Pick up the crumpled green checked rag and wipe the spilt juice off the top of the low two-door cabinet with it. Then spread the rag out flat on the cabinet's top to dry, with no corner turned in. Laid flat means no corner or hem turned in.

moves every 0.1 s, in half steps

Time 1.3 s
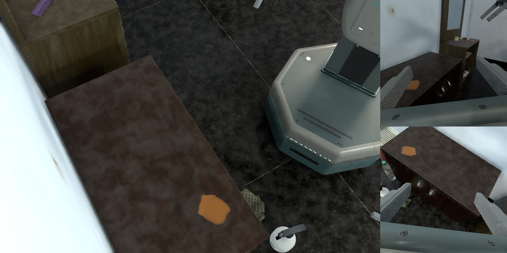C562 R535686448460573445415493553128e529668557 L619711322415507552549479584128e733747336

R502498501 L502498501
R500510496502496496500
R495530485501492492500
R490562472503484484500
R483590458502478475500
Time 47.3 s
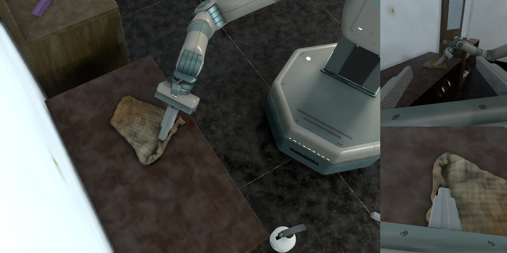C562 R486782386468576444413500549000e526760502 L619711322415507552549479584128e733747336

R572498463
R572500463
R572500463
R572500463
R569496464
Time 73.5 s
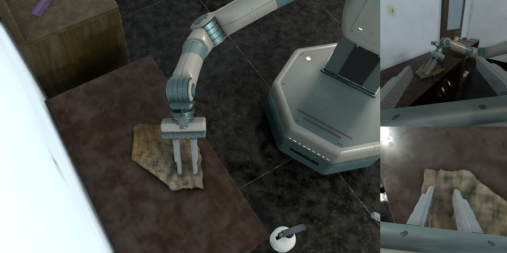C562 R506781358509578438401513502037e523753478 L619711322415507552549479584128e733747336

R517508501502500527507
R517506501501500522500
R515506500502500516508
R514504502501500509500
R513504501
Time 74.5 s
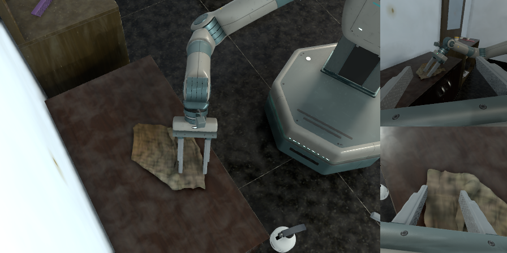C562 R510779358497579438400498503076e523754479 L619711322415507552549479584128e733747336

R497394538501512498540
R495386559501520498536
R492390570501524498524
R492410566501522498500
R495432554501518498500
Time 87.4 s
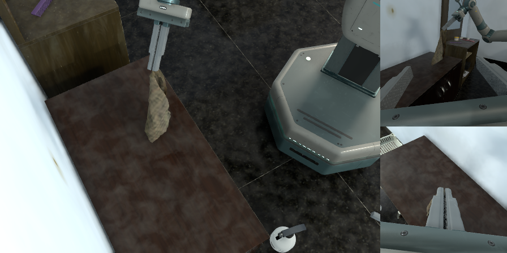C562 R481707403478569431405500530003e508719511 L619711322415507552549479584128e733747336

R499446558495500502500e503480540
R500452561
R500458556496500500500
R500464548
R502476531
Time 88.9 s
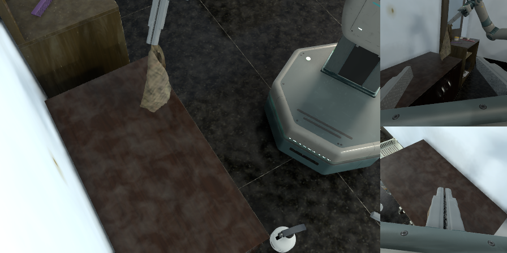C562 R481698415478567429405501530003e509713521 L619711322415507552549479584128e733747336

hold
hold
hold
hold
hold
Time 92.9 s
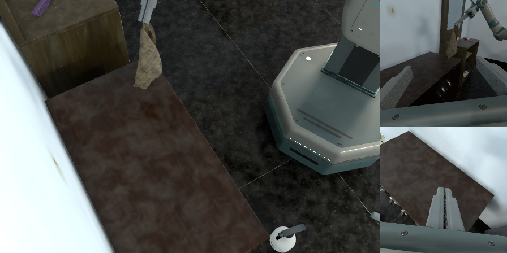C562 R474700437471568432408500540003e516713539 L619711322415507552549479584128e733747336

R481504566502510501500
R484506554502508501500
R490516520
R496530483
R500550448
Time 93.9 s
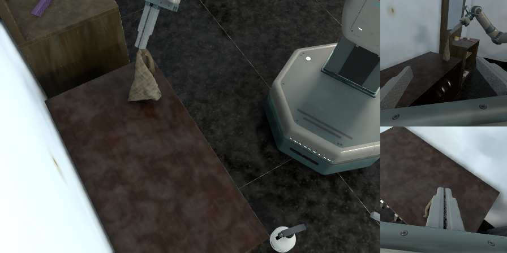C562 R470717428468569435411500545003e516723535 L619711322415507552549479584128e733747336

R505578406
R503578404500500500500
R503580404503500499500
R502580403504500500500
R502582403505498498500
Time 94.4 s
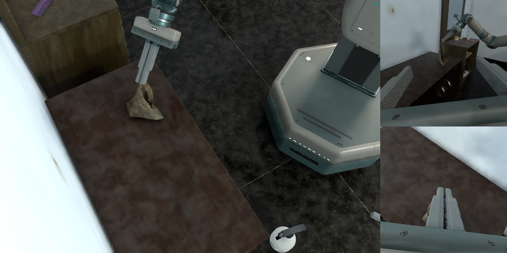C562 R470736407468570436410500544003e514732521 L619711322415507552549479584128e733747336

R502584401508498497500
R502586401508498497500
R502586401508500497500
R502586401508500497500
R502586401508500497500
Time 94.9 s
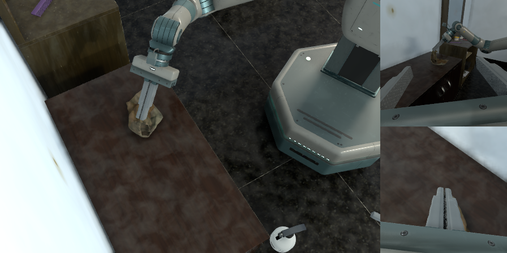C562 R470753387471574440410500544003e515741501 L619711322415507552549479584128e733747336

R502586401509498495500
R502586401508498497500
R502582403508498497500
R502578408507500499500e527526399
R503568410
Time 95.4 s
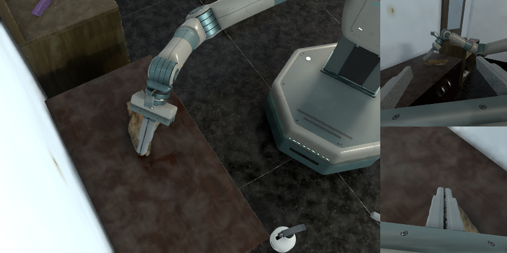C562 R470771367474579444409500542003e518747481 L619711322415507552549479584128e733747336

R503562415
R500550426
R501540442
R500524463
R501512481
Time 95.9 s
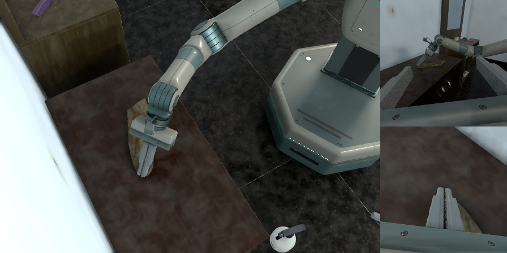C562 R470780354474579445410500543003e523749467 L619711322415507552549479584128e733747336

hold
hold
hold
hold
R499498502500500500533
R499494502
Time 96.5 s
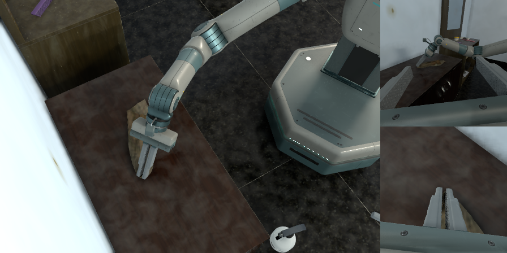C562 R470780354473579445410500543023e523749466 L619711322415507552549479584128e733747336

R499476502
R500452504500500500508
R504424521498502499500
R507406544498504499516
R511402572500506500500
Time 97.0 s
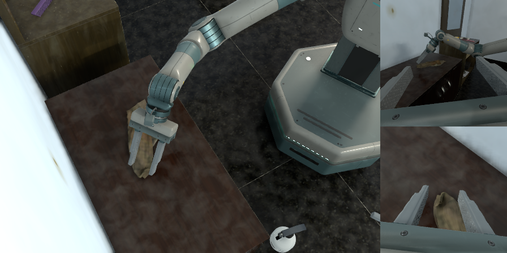C562 R471769358473579444410500544060e521746468 L619711322415507552549479584128e733747336

R514404595500508500516
R518410607500510500500e476484577
R517414614500510500516e479486580
R519414614501510498500
R518416616501510498516
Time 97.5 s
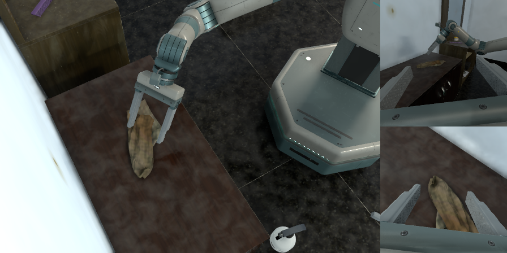C562 R474753376469578446413500549092e516742483 L619711322415507552549479584128e733747336

R518414616501510498500
R517414614501510498514
R518416612501510498500
R517420605502508501506
R515434589502508501500
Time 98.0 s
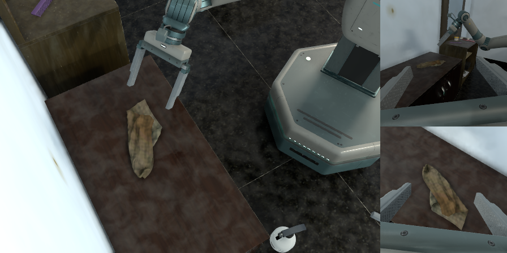C562 R477735401465578448417500556128e512735500 L619711322415507552549479584128e733747336

R511450567
R506470542501504498500
hold
hold
hold
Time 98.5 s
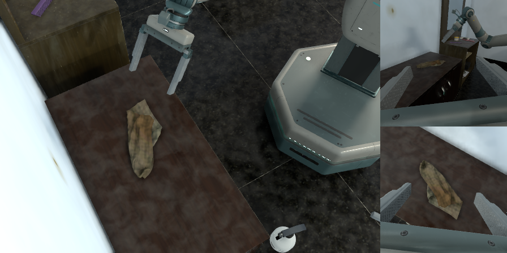C562 R478730408465579450418500558128e511731506 L619711322415507552549479584128e733747336

hold
R498516499500500500495
R494536498499500502484
R489566495499502502500e516540518
R485588494497502501488
R482606490497504501500
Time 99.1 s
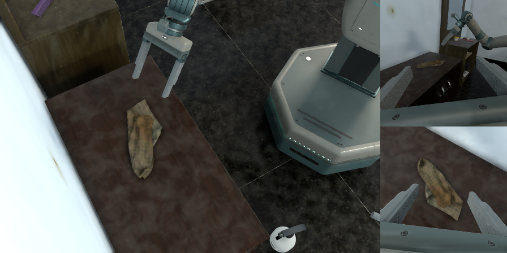C562 R477738407464578449419500558100e513735509 L619711322415507552549479584128e733747336

R480616490497504503490
R480616490497504503500
R482608490497504503495
R485588494
R489566495
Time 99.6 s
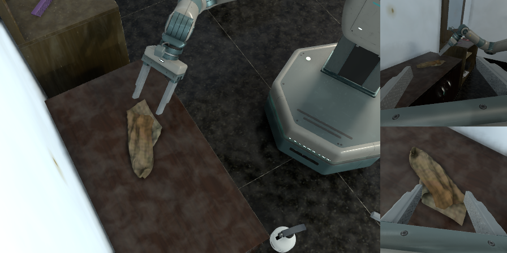C562 R473759405462577449420500560085e518746513 L619711322415507552549479584128e733747336

R494538498
hold
R500504500
hold
hold
R499504497499506502486
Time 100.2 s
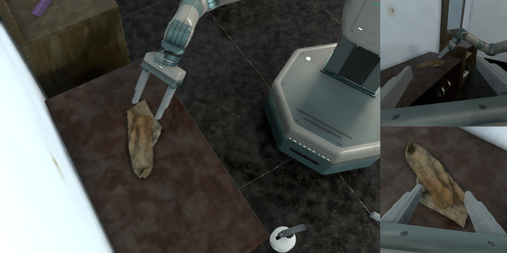C562 R472766404461577449420500560085e520748514 L619711322415507552549479584128e733747336

R496510494500514504460
R491520490499524508464
R486526486499532513481
R485534485499536513500
R486540486499536513500
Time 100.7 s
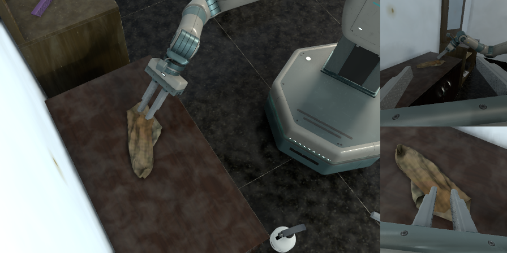C562 R470770402452575454429497570027e522753508 L619711322415507552549479584128e733747336

R489544489498526510500
R494548493500516506500
R496544498
R500538500
hold
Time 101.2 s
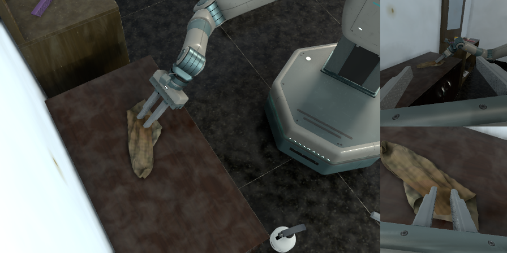C562 R468780400442572462440494580027e525759504 L619711322415507552549479584128e733747336

R502510501
hold
hold
hold
hold
hold
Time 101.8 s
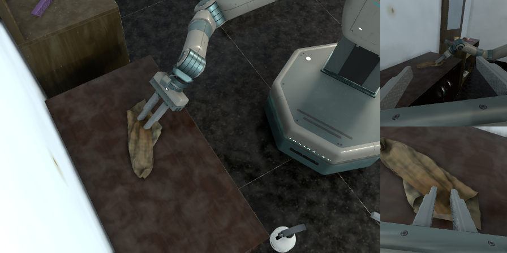C562 R468781400442572462440494580027e526760505 L619711322415507552549479584128e733747336

R499498502500500500490
R499498502500500500490
R499498502500500500492
R502498501500500500491
R502498501500500500492
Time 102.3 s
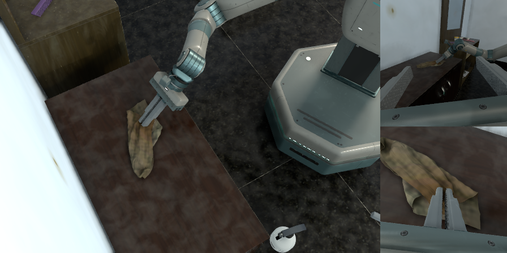C562 R468781401442572462440494580006e526760505 L619711322415507552549479584128e733747336

hold
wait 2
R503488499498500499500
R503478497496500498527
R503476497
R503482497
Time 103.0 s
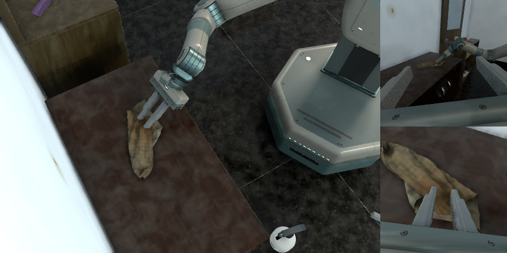C562 R469779400442572461440495580027e525759505 L619711322415507552549479584128e733747336

R503494499
R500506500
R500514500
R500518500
R502514501
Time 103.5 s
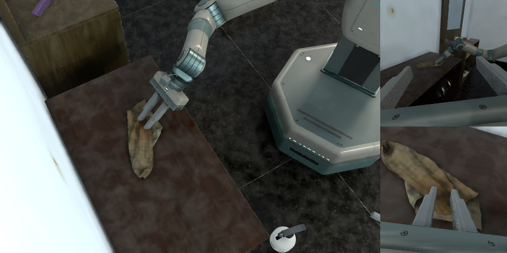C562 R469781400442572461440496580027e526760505 L619711322415507552549479584128e733747336

hold
hold
hold
R502500501500500500490
R502500501500500500490
R502500501500500500490
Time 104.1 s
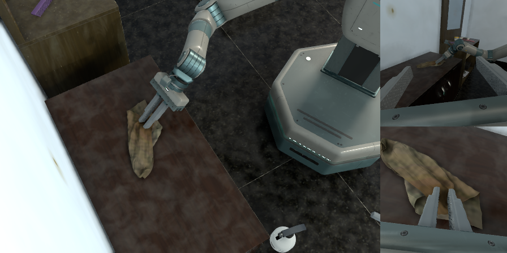C562 R469781400442572461440496580017e526760505 L619711322415507552549479584128e733747336

R500498500500500500491
R500498500500500500494
hold
R501498503498500499495
hold
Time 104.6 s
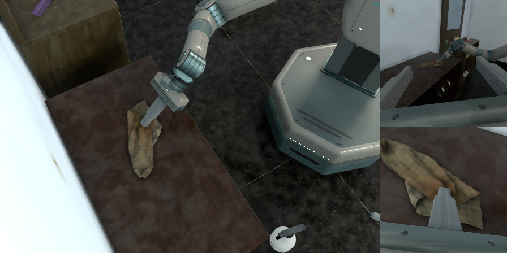C562 R469782400442572461440496580000e526760505 L619711322415507552549479584128e733747336

hold
hold
R500476500500498500507
R498458499502494501524
R494456500503480499500e482474506
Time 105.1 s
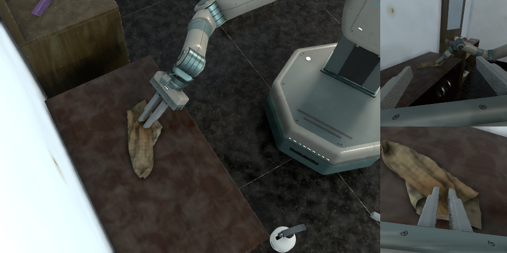C562 R469779400443572460439496579024e525759505 L619711322415507552549479584128e733747336

R491470501505468498521e480466522
R487484499504456495500e478460532
R487488499504452495522
R487490501504450495500
R488492502504448495521
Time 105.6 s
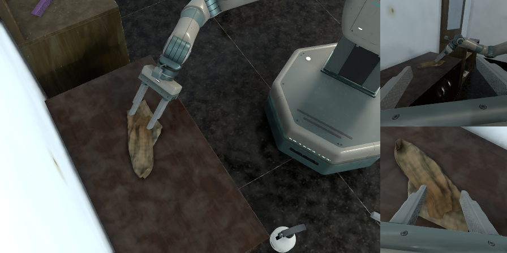C562 R466776400457575449420495560067e521751511 L619711322415507552549479584128e733747336

R488492504504448495500
R488494502504448495520
R488494504506450496500
R490496504506452496506
R494510504503462497500
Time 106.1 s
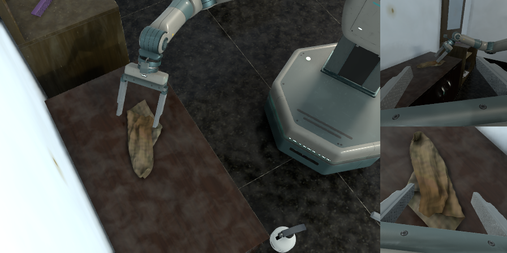C562 R464775400477578441405496531115e517743513 L619711322415507552549479584128e733747336

R497528503502474496500
R499540502501486498500
R499540502
R500526500
hold
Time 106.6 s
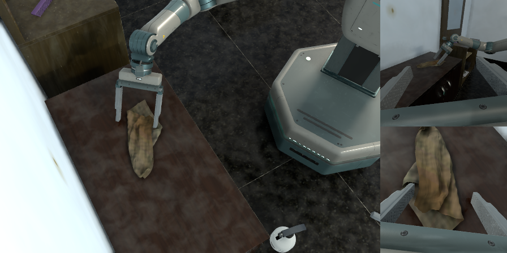C562 R463782400488579439401498516115e517744511 L619711322415507552549479584128e733747336

R500502500
hold
hold
R495498502
R490496502
R487496501
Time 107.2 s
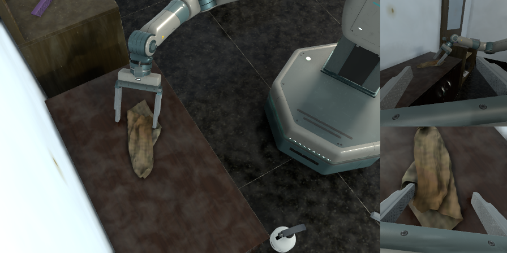C562 R462782400488579439401498517115e517744511 L619711322415507552549479584128e733747336

R484494502
R480492500
R477488503499502502500
R472484504500504500500
R472480505500506500500
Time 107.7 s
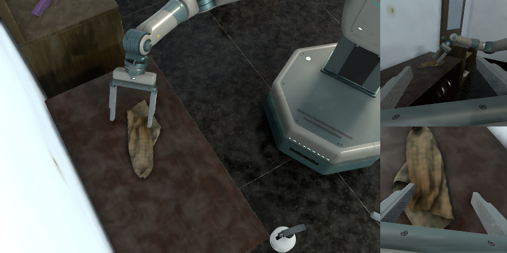C562 R457780401487579439402498518115e516743509 L619711322415507552549479584128e733747336

R470476505500508500500
R470478505
R468476504499508502500
R467478506499508502500
R465478507500510500500
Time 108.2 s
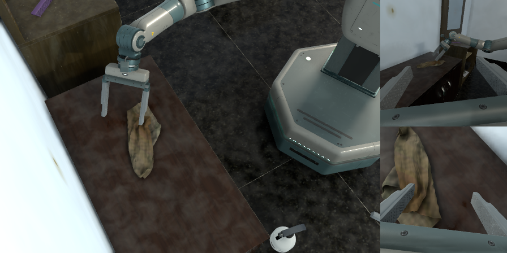C562 R452777402485579440402498522115e515741507 L619711322415507552549479584128e733747336

R460480507500510500500
R453484508500512500500
R448490511502514501500
R442496510502516501500
R437504510502516501500e497498460
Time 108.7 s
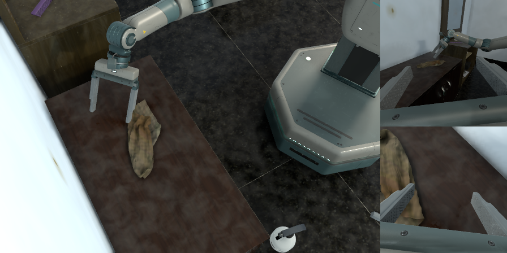C562 R441774403479579442405498531115e513738503 L619711322415507552549479584128e733747336

R434514512499516502500
R434522512499516502500
R434526512499516502500
R433524509499516502500
R433514511500516500500
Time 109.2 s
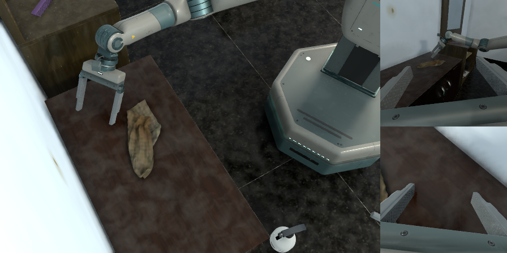C562 R427779405473579444409498541115e513738495 L619711322415507552549479584128e733747336

R436498508500514500500
R451464508
R476432505501506503503
R522410500501506503500
R564404497500508500500
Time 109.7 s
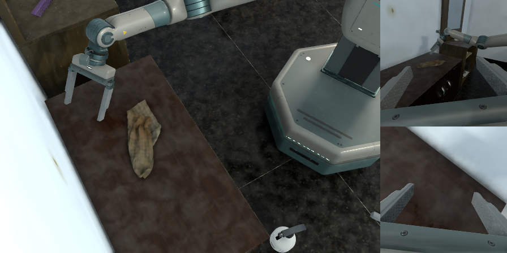C562 R421770406469579446412497547118e511731490 L619711322415507552549479584128e733747336

R596404495500510500500
R609406494498510499505e503506564
R616406492499510497500e504502554
R618406493499508497500e501496539
R618406493499508497500
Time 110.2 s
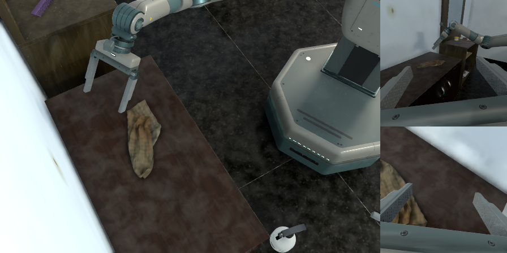C562 R443752405466579448415498553123e511732503 L619711322415507552549479584128e733747336

R618408493499508497504
R615410494499508497500
R609414494499508497500
R593428496499506497500
R571446497499506497500
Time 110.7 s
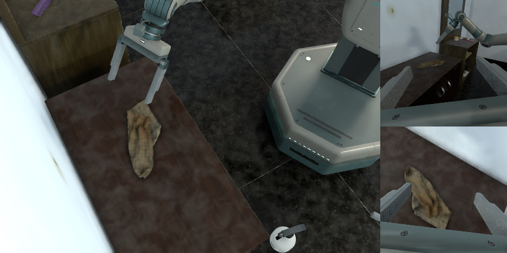C562 R462736403463578450418499558127e510729505 L619711322415507552549479584128e733747336

R544466499
hold
hold
R504496500
hold
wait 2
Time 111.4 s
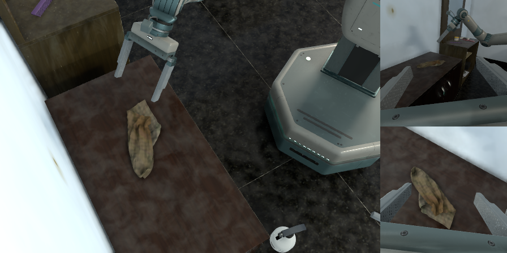C562 R467732403464579450419500559127e510727504 L619711322415507552549479584128e733747336

hold
R502496501
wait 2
R504516500503498499490
R504540500503494499467
R504574500506492496500
R503598499508490497475
